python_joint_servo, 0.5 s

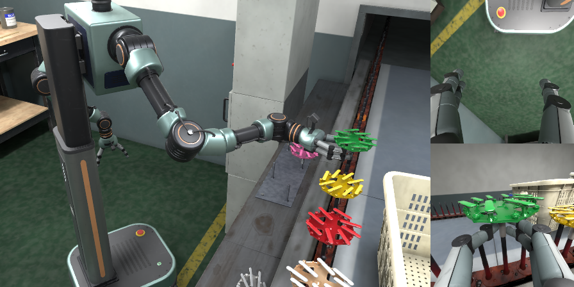R joints -2 56 90 145 68 2, 500 -743 1122, 38 -92 0, -92 -38 0, 8, tips 0 -13 145, 12 12 146, -12 12 147. L joints -46 8 94 1 -42 4, 99 302 619, 10 7 -99, -99 3 -10, 126, tips 0 75 146, 12 -74 147, -12 -74 147. Torso joints 778. Base. Camera -338 -1351 1714, 46 72 -52, 85 -52 3
right.servo_j([-0.030, 0.975, 1.579, 2.531, 1.185, 0.031])
right.gripper.move(0.008)
right.move_thumb(0.000, -0.013, 0.145)
right.move_index(0.012, 0.012, 0.146)
right.move_middle(-0.012, 0.012, 0.147)
left.servo_j([-0.805, 0.145, 1.638, 0.025, -0.736, 0.064])
left.gripper.move(0.126)
left.move_thumb(0.000, 0.075, 0.146)
left.move_index(0.012, -0.074, 0.147)
left.move_middle(-0.012, -0.074, 0.147)
torso.move(0.778)
base.move(0.000, 0.000, 0.000)

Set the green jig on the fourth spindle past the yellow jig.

right.servo_j([-0.032, 0.961, 1.571, 2.513, 1.178, 0.039])
right.gripper.move(0.000)
right.move_thumb(0.000, 0.001, 0.139)
right.move_index(0.012, 0.000, 0.142)
right.move_middle(-0.012, 0.000, 0.142)
